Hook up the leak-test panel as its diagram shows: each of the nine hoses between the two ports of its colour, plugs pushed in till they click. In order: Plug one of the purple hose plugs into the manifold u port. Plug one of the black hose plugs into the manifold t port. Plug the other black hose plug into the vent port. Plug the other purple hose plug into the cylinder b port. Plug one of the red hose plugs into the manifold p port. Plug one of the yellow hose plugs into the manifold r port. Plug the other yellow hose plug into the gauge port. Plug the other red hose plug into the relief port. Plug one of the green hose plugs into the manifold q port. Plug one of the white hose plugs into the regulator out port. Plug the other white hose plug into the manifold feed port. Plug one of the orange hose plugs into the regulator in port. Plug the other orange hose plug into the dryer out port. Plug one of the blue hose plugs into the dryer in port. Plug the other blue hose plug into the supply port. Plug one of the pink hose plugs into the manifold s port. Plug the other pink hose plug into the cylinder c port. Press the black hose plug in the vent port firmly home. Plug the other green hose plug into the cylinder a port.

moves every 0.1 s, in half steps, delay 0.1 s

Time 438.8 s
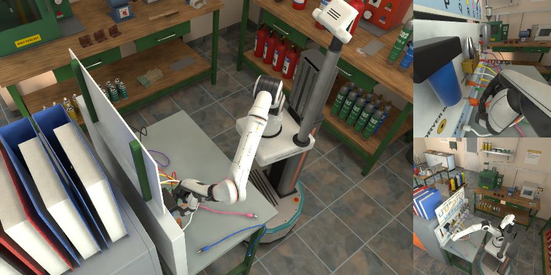C550 R474807412449580470449500586000t525556655i526575657m509564589r486561579l469559573e563716493

Rt500507496i500493496
hold
hold
hold
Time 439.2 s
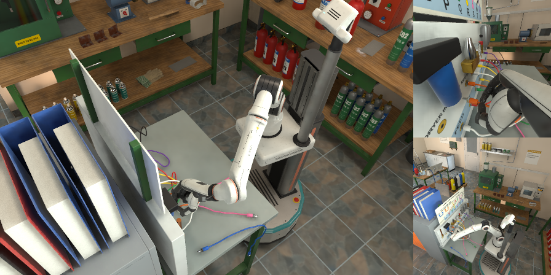C550 R475807412448580469449500586000t525556655i526575657m509564589r486561579l469560572e563716493

hold
hold
R498494502500494500500
R494490499500490500500
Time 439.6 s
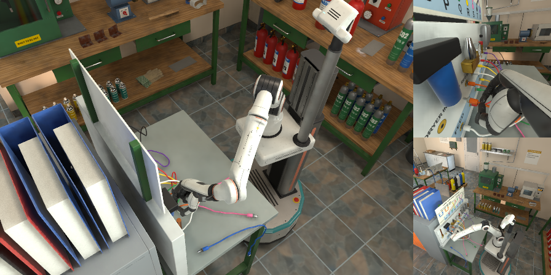C550 R475807412449580469448500585000t525556655i526575657m509564589r486561579l469560572e563716493

R492488499500492500500t501508496i502492496l501499500
R494492497498494500500i501493496
R494494497
R494496499i501493496
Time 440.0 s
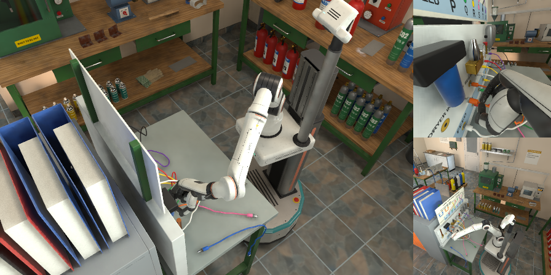C550 R473806411451580466443500582000t525556655i526575657m509564589r486561579l469559572e563714495

R496496497
R496498499
R498498502
hold
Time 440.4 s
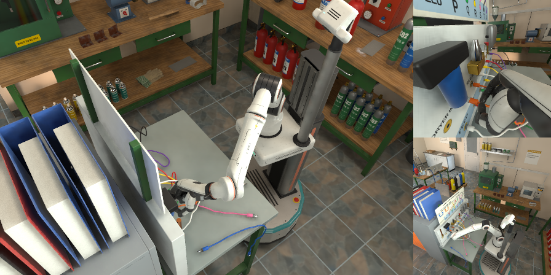C550 R472806410451580466443500582000t525556655i526575657m509564589r486561579l469559572e562715494

hold
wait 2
R500498502500500502500t501510495i502491495
R498500500497498506500i502490495
R496502499495496505500
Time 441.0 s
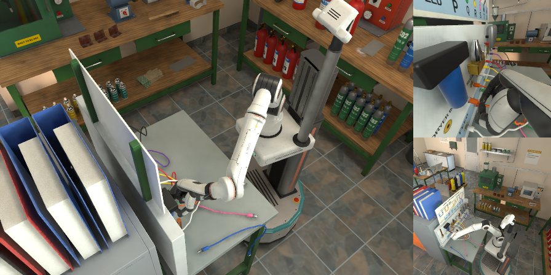C550 R471806410450580466443500582000t525556655i526575657m509564589r486561579l469559572e562715494

R494500499495496505500
Rt501513494i502488493
Rt502515493i503486492
Rt502517491i503484490
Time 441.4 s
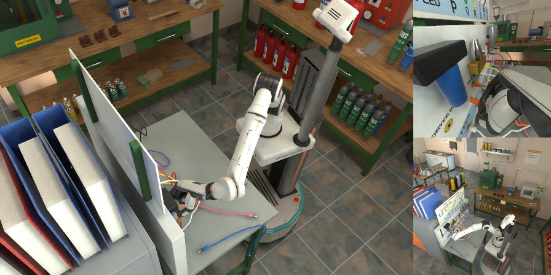C550 R471806409448577462441500581000t525556655i526575657m509564589r486561579l469559572e563714495

Rt503519490i504482489
Rt503520489i504481488
R496496499t502521488i503480487
hold
